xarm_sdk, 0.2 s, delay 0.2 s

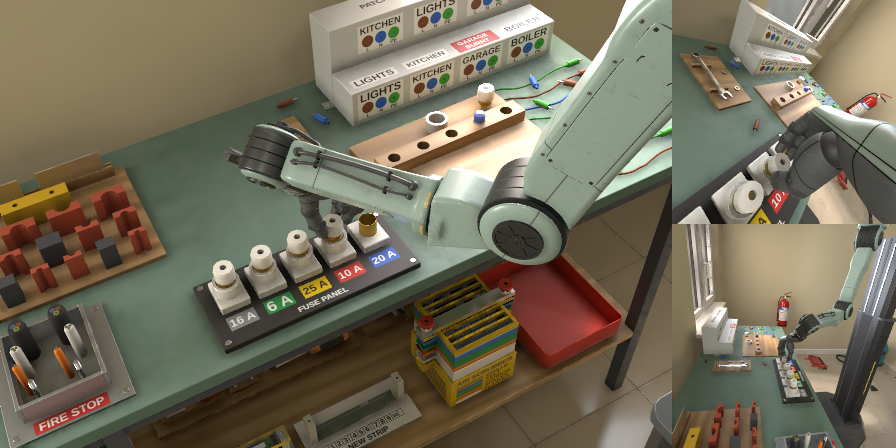R 521 177 89, 0 0 -100, 36 -93 0, 28, tips 18 32 149, 31 79 150, 8 79 150, -14 52 67. Base. Camera -283 536 975, 64 -29 -71, -47 -88 -6
arm.set_servo_cartesian([520.8, 176.9, 88.5, -179.8, -0.1, 20.9])
arm.set_gripper_position(208)
arm.move_thumb(18.2, 31.7, 148.6)
arm.move_index(31.0, 79.2, 149.9)
arm.move_middle(7.9, 78.8, 149.8)
arm.move_ring(-13.6, 52.1, 67.1)
base.move(0.0, 0.0, 0.0)

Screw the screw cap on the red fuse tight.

arm.set_servo_cartesian([521.4, 177.4, 90.1, -179.8, -0.1, 39.3])
arm.set_gripper_position(265)
arm.move_thumb(18.8, 28.7, 148.7)
arm.move_index(31.0, 82.3, 149.9)
arm.move_middle(7.9, 83.4, 149.8)
arm.move_ring(-13.6, 52.2, 67.1)
base.move(-0.1, 0.0, 0.0)
